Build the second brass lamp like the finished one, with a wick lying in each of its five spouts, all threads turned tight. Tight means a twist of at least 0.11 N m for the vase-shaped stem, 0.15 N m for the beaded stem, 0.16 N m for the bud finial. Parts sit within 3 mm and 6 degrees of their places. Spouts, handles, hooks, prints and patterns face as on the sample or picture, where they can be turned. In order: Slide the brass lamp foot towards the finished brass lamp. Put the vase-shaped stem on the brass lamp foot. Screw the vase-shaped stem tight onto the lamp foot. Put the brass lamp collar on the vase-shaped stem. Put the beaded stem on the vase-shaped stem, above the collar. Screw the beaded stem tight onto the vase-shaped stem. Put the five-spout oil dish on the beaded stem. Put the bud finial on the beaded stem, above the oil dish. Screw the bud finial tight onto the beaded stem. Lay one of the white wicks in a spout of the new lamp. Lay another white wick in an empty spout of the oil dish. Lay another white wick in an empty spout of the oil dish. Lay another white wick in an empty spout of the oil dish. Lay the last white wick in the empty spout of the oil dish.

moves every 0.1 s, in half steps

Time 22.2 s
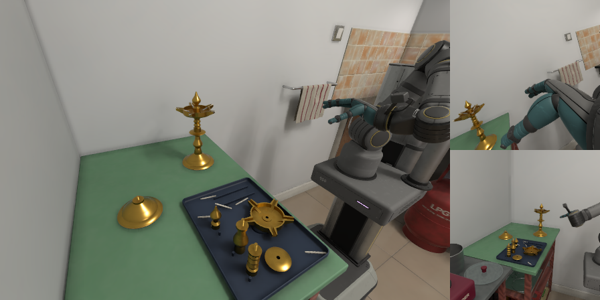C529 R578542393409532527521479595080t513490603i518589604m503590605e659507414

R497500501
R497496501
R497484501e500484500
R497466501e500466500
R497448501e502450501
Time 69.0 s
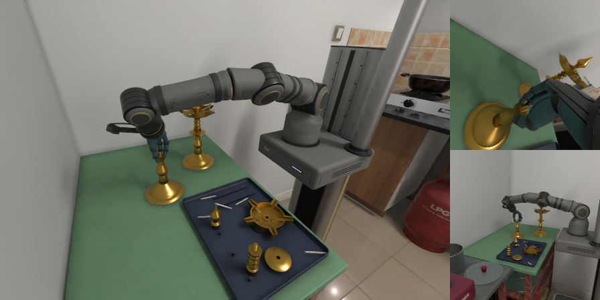C529 R455580387498600501509499600022t512522604i518557606m503557606e528524389

Rt502508498i500493498m501496499
R502500501499494497500t500503500i500497500m500499500
R503500499499466497500t500499500i500501500m500501500
R503502499499434497500t500499500i500501500m500501500
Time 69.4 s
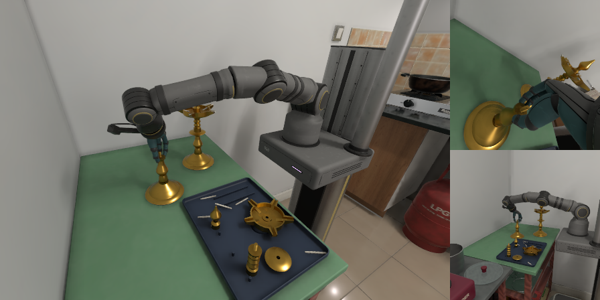C529 R455580387499600501504499600024t513521605i518558606m503558606e529523389

R503500499499400497500t500498500i500502500m500502500
R504502500501380498500t500497500i500502500m500502500
R503500499501370498500i500503500m500503500
R503500499501366498500
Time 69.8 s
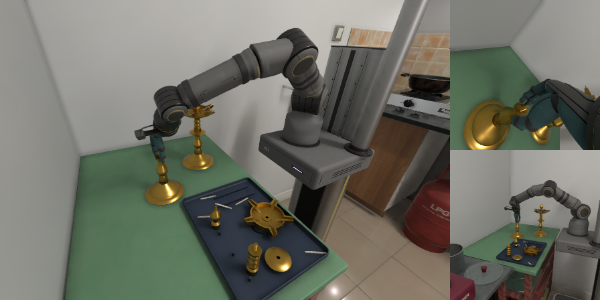C529 R455580386500600500436500577030t512518604i518561606m503561606e543506386

R500500500501368498500i500501499m500501499
R500500500500370500500
R499498502500382500500
R499496502500394500500
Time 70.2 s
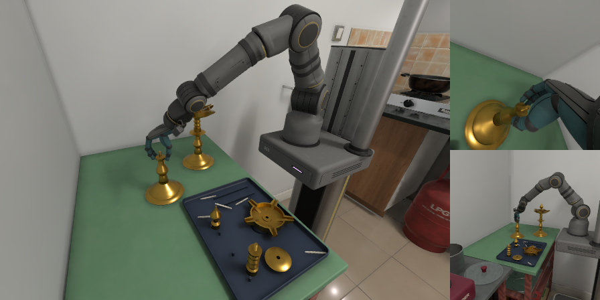C529 R455580386501600501402500521031t512518604i518561605m503561605e546492399

R496496502500406500500
R496496502498414499500
R496496502498420499500
R498496503498422499500m501500500
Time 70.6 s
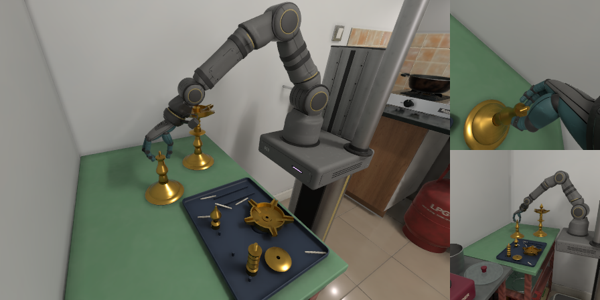C529 R455580386500600502407501463031t512518604i518561605m503561605e540488419

R498498503498420499500
R496498502497418498500
R496500502497412498500
R498500503497404498500
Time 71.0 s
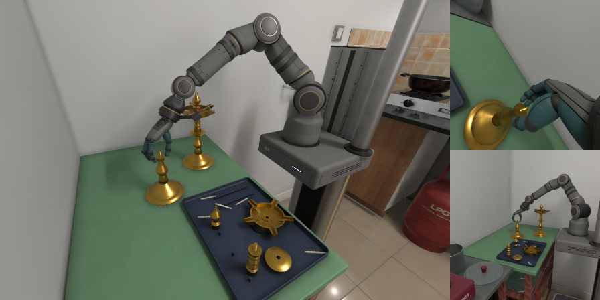C529 R455580386500600502436502424031t512518604i518561605m504561605e532494439

R499500502497400498500
R501500503497404498500
R499500502497432498500
hold
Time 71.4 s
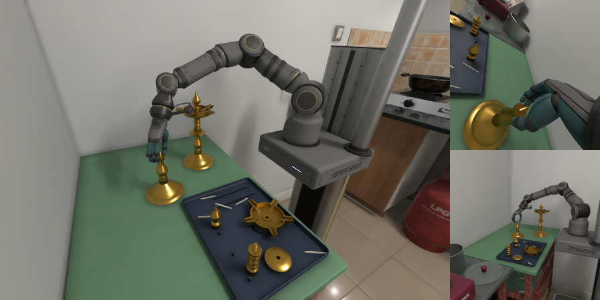C529 R455580386500600501478501402031t512518604i518561605m504561605e523508449

hold
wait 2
Rt500503500i500498500m500498500
R500500500500502500500t500505500i500495500m500495500
hold
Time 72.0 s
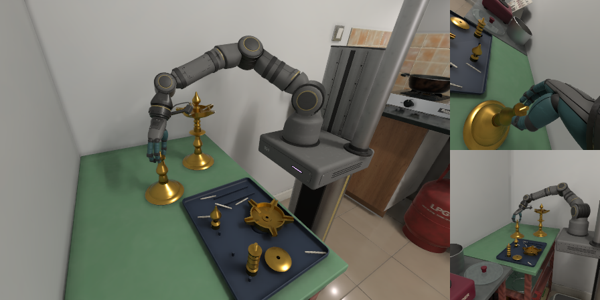C529 R455580386500600500482500402027t513519605i518559605m504559605e522509449

R500500500500502500500t500499500i500495500m500495500
R500500500500502500500t500499500i500495500m499500500
R500500500500508500500t500503500i499499500
R499500502500534500500t501510498i499498499m500499499
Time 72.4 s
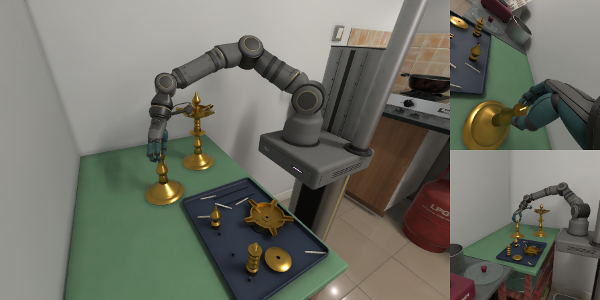C529 R455580386500600500481500402025t512519605i518556606m503557605e522509449

R499498502500562500500t501512497i499497498m500497499
R500498500500588500500t501506498i500498499m500498499
R498498499502598501500t501506499i500496499
R498496499502598501500t501507498i500495499m500497499
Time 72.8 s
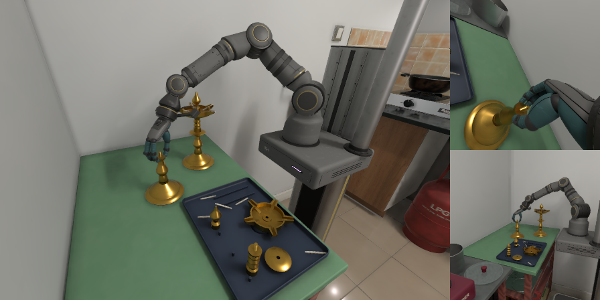C529 R455580386501600501441501419023t513521604i518557605m503557605e529498444

R497496498501590503500t501509498i500494499
R497494498499584502500t501510498i500494499
R497494498499580502500t501511497i499493498m501496499
R497494498499580502500t501512497i499493498
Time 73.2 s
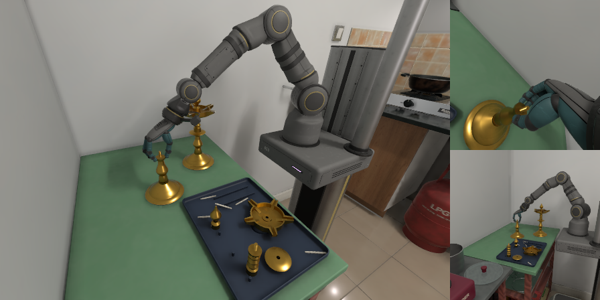C529 R455580386501600501412501453023t513521604i518556605m503557605e537489425

R498494499500580500500
R498496499502584501500
R498496499502592501500m500496499
R498496499503604502500e533546386
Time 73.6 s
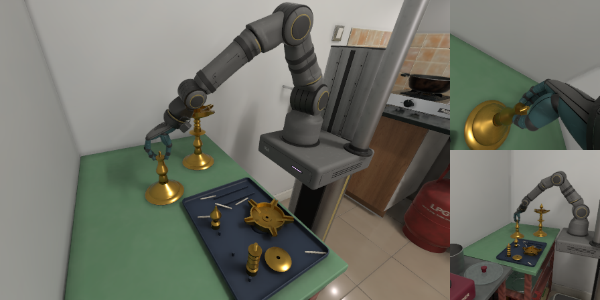C529 R455580386501600500400501506022t512521604i518556605m504557605e545490404

R500496500503616502500
R500498500503626502500
R500498500502632501500
R502500501502634501500
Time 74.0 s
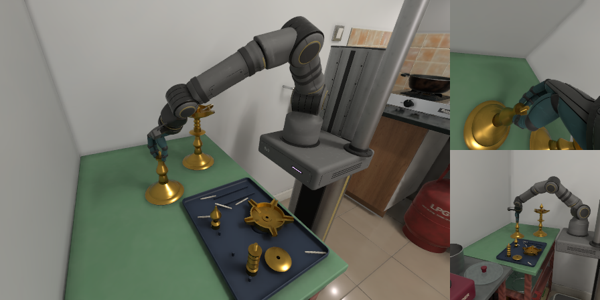C529 R455580386500600500428500569022t512522604i518556605m503557605e545501389

R502500501502632501500
R502500501501624498500
R502500501501608498500
R502500501499572497500
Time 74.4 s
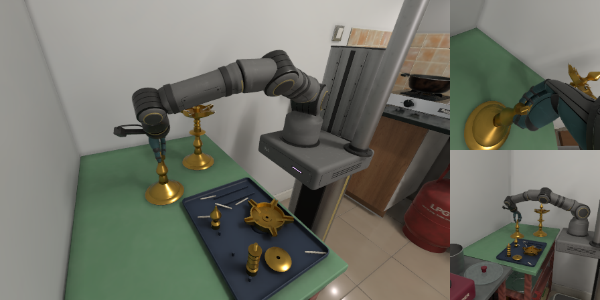C529 R454580387499600500493500600022t511522604i518557605m503558605e532519387

hold
hold
hold
hold
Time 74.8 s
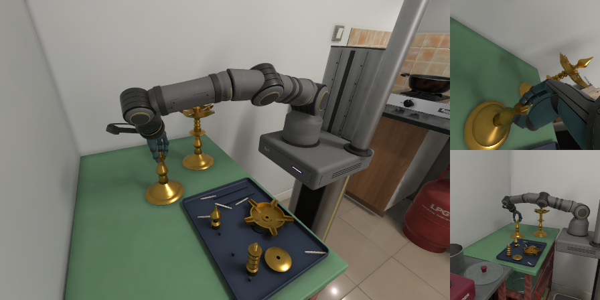C529 R455580387499600500509500600022t512522604i518557605m503558605e528525389

Rt501505499i500496499m500497499
R502498501500494500500t499500500i500499500m500500501
R503498499500468500500t500499500i500501500m500501500
R503500499500434500500t500499500i500502500m500502500
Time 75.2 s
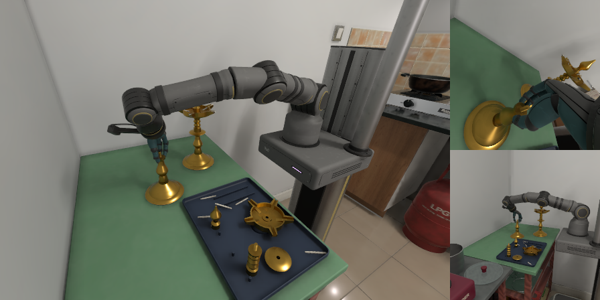C529 R455580387499600500504500600025t512521604i518558605m503558606e529523389

R504500498501400498500t500498500i500502500m500503500
R503500499501380498500i500502500m500502500
R503498499501370498500m500502500
R503498499500368500500t500499500
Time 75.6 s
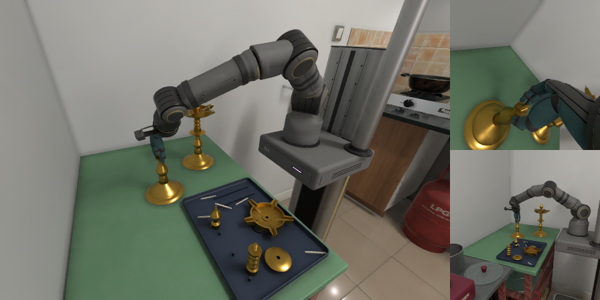C529 R455580386500600501436500577029t512519604i518561605m503561606e543506386

R500498500500368500500t500499500
R500498500500370500500
R499498502500382500500t501499500m500499500
R499498502500394500500
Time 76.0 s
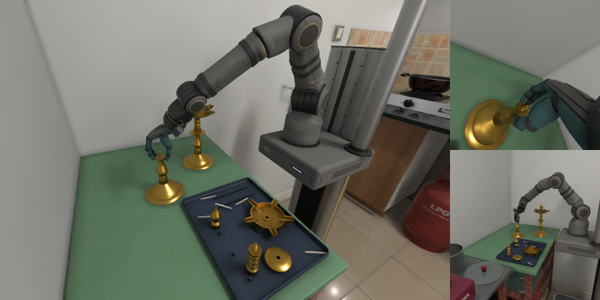C529 R455580386501600501401500514030t512518604i518561605m503561606e547492398

R497496501498408499500
R496496502498414499500t500499500
R496494502498420499500
R495496504498420499500
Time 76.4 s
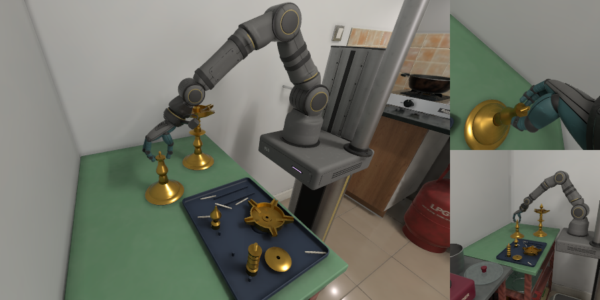C529 R456580386500600502407501464031t513518604i518561605m503561606e540488418

R496498502498420499500
R496498502497418498500
R499498502497412498500
R498498503497404498500e443582611
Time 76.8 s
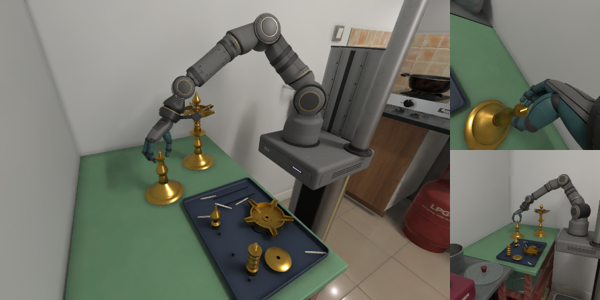C529 R456580386500600502436502424031t513518604i518561605m503561606e532494438

R498500503497400498500
R498500503497404498500
R500502504497432498500
hold
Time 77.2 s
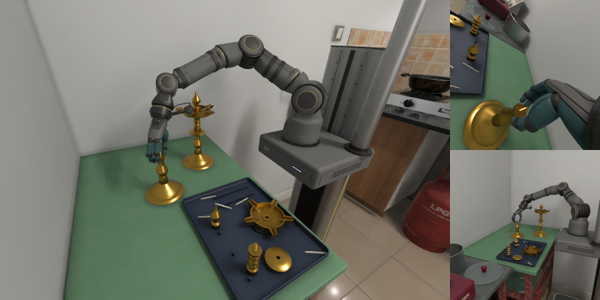C529 R455580386500600501481501402031t513517604i518561605m503561606e523508449

hold
hold
hold
Rt500502500i500497500m500496500
R498500499500502500500t500505500i500495500m500494500
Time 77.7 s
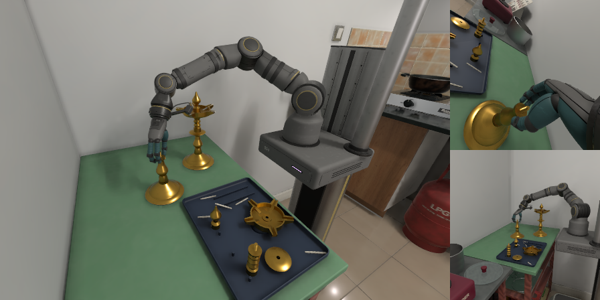C529 R456580387500600500482500402028t513518604i518560605m503559606e522510450

Ri500495500m500494499
R501500498500502500500t500499500i500495500m500494499
R501498498500502500500t500502500i500499500m500499500
R500498500500508500500t501507499i499497499m500498499
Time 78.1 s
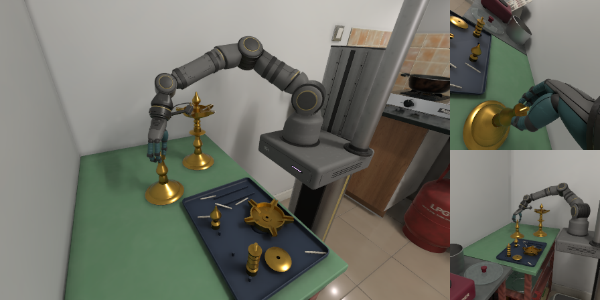C529 R456580386500600501481501402025t512518605i518556606m503556606e522510450

R499498502500532500500t501509498
R499498502500562500500t501509498i500496499m501497499
R500498500500588500500
R498498499502598501500i500495499m500496499
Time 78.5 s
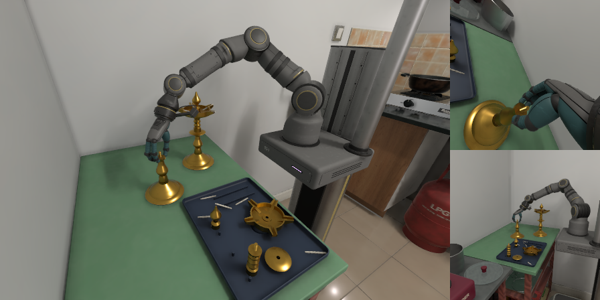C529 R455580386501600501448501415023t513520604i518556605m504556606e526502448

R498496499502596501500m500496499
R498496499501590503500
R498496499499584502500
R498494499499582502500
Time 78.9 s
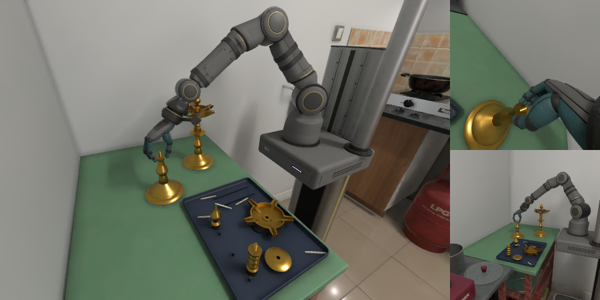C529 R455580386501600501412501453023t513520604i518556605m503556606e535490431

R498494499500580500500
R498494499502580501500
R498496499502584501500
R498496499502590501500
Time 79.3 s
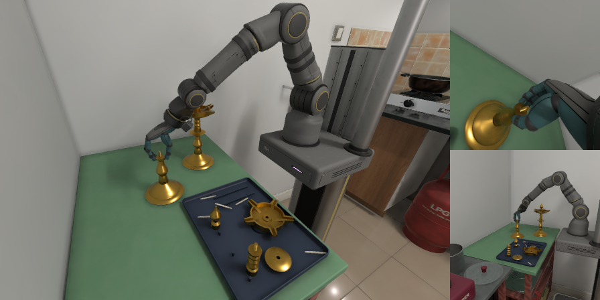C529 R455580386501600500400501499023t513520604i518556605m503556606e543489410

R501496498503604502500
R501498498503616502500
R501498498503628502500
R501498498503632502500
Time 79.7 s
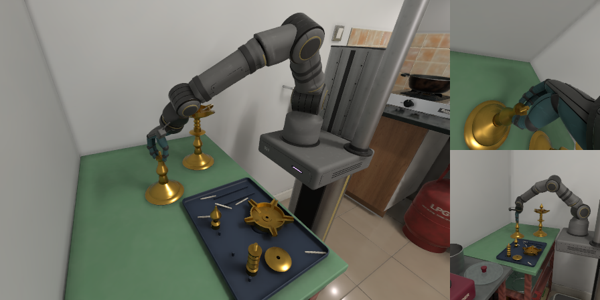C529 R455580386500600499421501562023t513520604i518557606m503556606e546497391

R502500501502634501500
R502500501502632501500
R502500501501624498500
R502500501501608498500
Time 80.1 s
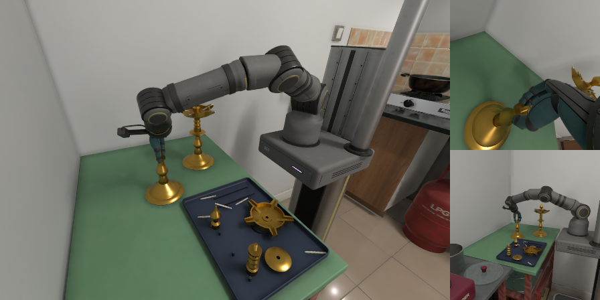C529 R454580387499600500486500599023t512521604i518557606m503556606e536515385

R503500499501572498500
hold
hold
hold
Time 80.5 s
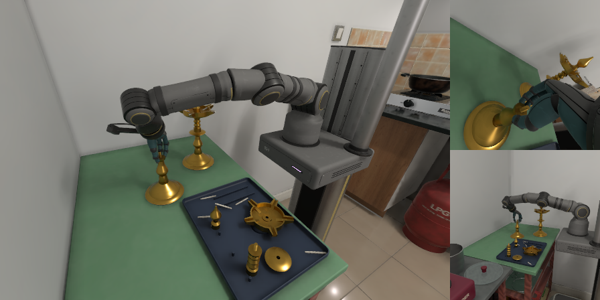C529 R455580387499600501509499600023t513521604i518557606m503557606e528524389

R503500499499500497500
hold
hold
Rt501505499i500496499m500496499
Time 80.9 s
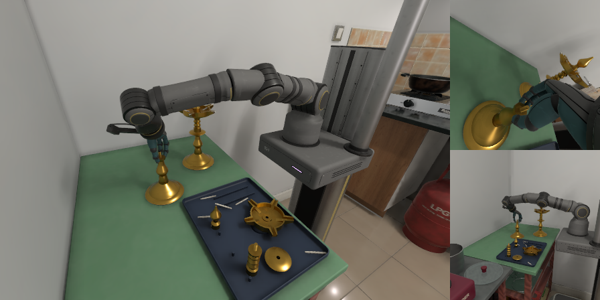C529 R455580387500600501509500600023t513521604i518557606m503556606e528525389

R501498498500492500500t500502500i500499500m500499500
R501500498500466500500t500499500i500501500m500501500
R503500499500434500500i500501500m500502500
R504500498501400498500t500498500i500501500m500502500
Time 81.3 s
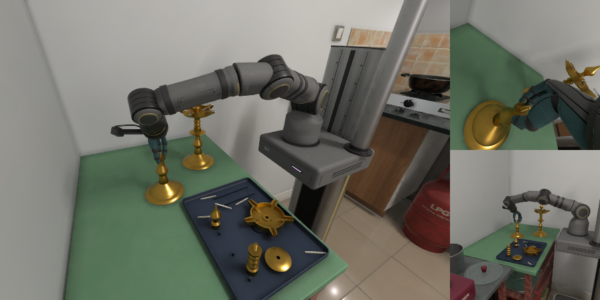C529 R455580387499600500487500599026t513520604i518559606m503558606e532520387

R504500498501380498500t500497500i500502500m500502500
R502498497501368498500i500502500m500502500
R501498498501366498500t500499500m500502500
R500498500500366500500
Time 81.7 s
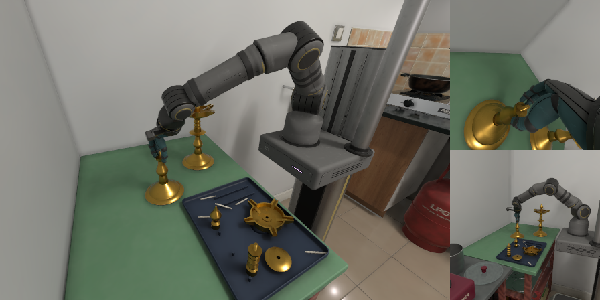C529 R455580386501600501422500563031t513517604i518561606m503561606e545502387

R500498500500370500500
R499498502500382500500i500501500
R499496502500394500500m500501499
R497496501498408499500
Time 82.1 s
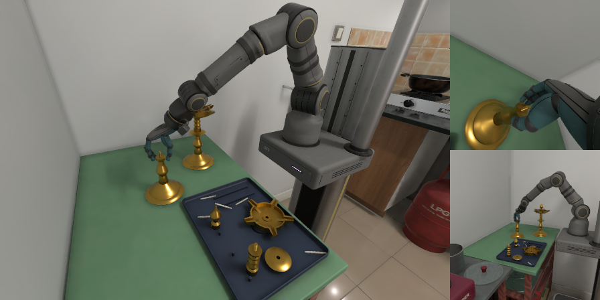C529 R456580386501600501400501499031t513517604i518562606m503561606e545490403

R496494502497414501500i499500499m500500499
R496496502497420501500
R495496504498422499500
R498498503498422499500
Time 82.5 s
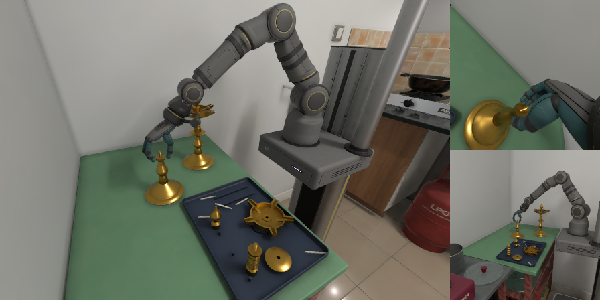C529 R456580386500600502409501458031t513517604i517561605m503561605e538488424

R498498503498418499500
R499500502497410498500
R499498502497404498500
R498500503497400498500
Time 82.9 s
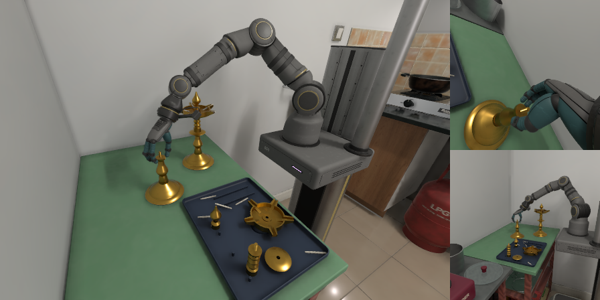C529 R456580386500600502448501415031t513517604i517562605m503561605e529497443

R498500503497404498500
R498502503497432498500
hold
hold
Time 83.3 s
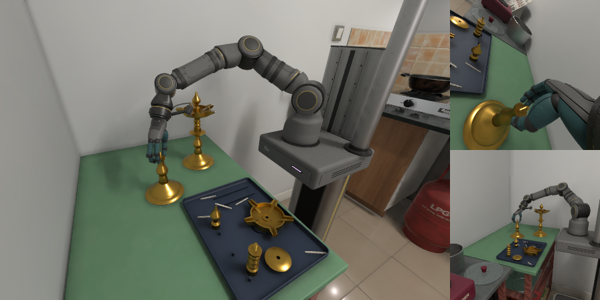C529 R455580386500600500482500402031t513517604i517562605m503561605e522509449

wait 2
Rt500502500i500498500m500497500
Rt500505500i500496500m500495500
R500500500500502500500
Rt499501500i500496500m500495500
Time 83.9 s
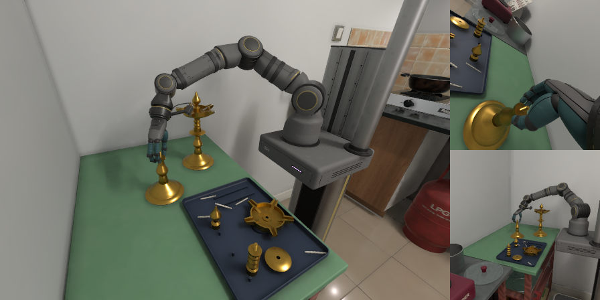C529 R455580387500600500482500402025t513520605i517558605m503558605e522509449

Rt500499500i500496500m500497500
R500498500500508500500m501500500
R500498500502532501500t500503499i501500500m500499499
R499498502502562501500t500508498i500499499m500498499
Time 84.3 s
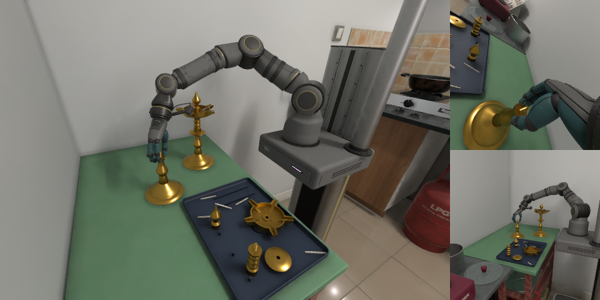C529 R455580386500600500479500402025t513518605i517556605m503557606e523508449

R500498500500588500500t500506499
R498498499500600500500
R498496499500598500500i500498500
R498496499502590501500
